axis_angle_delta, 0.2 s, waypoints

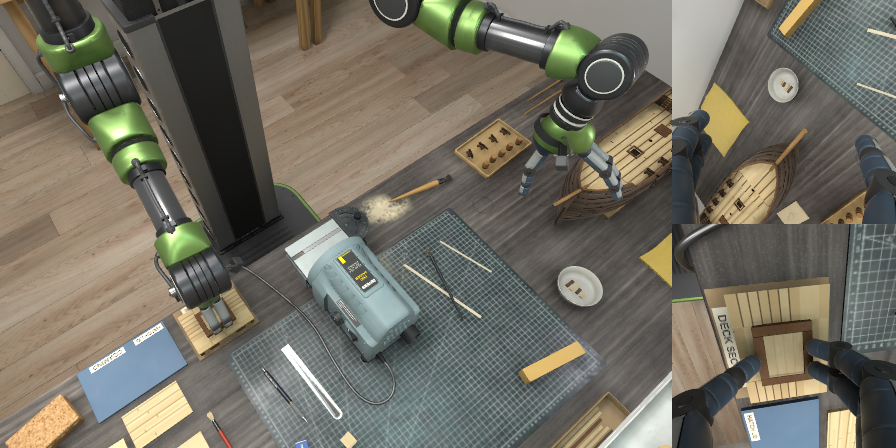R 393 -259 47, 10 -4 -99, 100 0 10, 41, tips 0 -30 146, 12 28 146, -12 29 147. L 658 353 253, 45 12 -88, -75 -49 -45, 126, tips 0 75 145, 12 -74 147, -12 -74 147. Base. Camera 809 -265 934, -42 31 -85, 59 81 0

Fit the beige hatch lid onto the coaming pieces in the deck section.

right position: -0.1 0.1 1.8; rotation: -0.40 -0.92 0.00 0.2; gripper: 4.2; thumb: 0.0 -0.2 0.0; index: 0.0 0.2 0.0; middle: 0.0 0.2 0.0
left position: 0.0 0.0 0.0
base: 0.0 0.0 0.0
